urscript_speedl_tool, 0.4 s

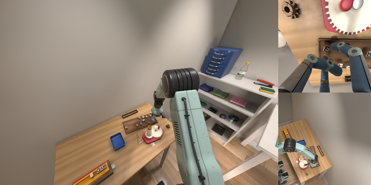R 147 657 540, 0 100 0, -99 0 11, 36, tips 0 28 102, 22 12 147, -21 12 147. Base. Camera 707, 0 57 82, 100 0 0

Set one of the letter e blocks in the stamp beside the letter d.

speedl(in_tool([-0.002, -0.005, 0.039, 0.00, 0.00, 0.00]), a=5)
rq_move(191)
set_thumb([0.000, 0.000, 0.003])
set_index([0.000, 0.000, 0.000])
set_middle([0.000, 0.000, 0.000])
set_base([0.000, 0.000, 0.000])
